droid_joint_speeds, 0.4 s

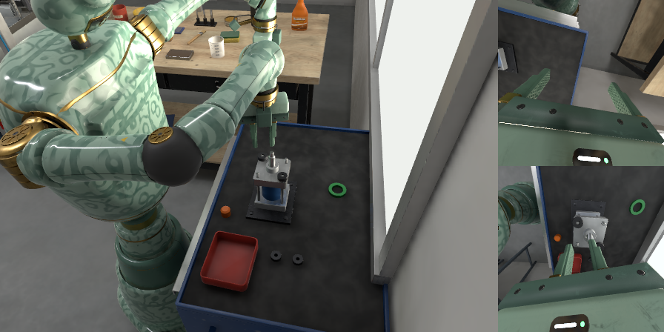R joints 107 10 -91 88 -114 113 114, 434 9 215, 0 -1 -100, 96 30 0, 30. L joints 123 70 -106 119 144 -118 88, 376 333 222, 0 0 -100, 0 100 0, 110. Torso joints 418. Base. Camera 575 -636 795, -19 68 -71, 97 22 -5

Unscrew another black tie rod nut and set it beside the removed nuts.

[-0.19, -0.14, 0.02, -0.03, -0.16, -0.04, 0.87, 0.73, 0.00, 0.01, 0.00, 0.00, 0.00, 0.00, 0.00, 0.00, 0.000, 0.000, 0.000, 0.000]
